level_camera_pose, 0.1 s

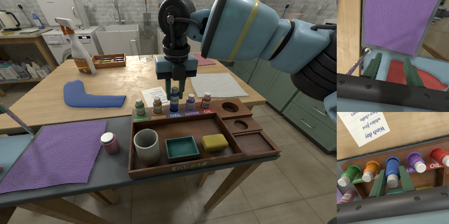R 20 240 349, 0 100 0, 99 0 17, 29. L -388 188 190, 0 100 -1, 16 -1 -99, 49. Base. Head -9 42. Camera 337, 0 67 74, 100 0 0
R505560337500600500599500517029 L403547297500600499516499401049 B500500500 E500500

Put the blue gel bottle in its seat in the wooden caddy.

R505561337500600500599500517027
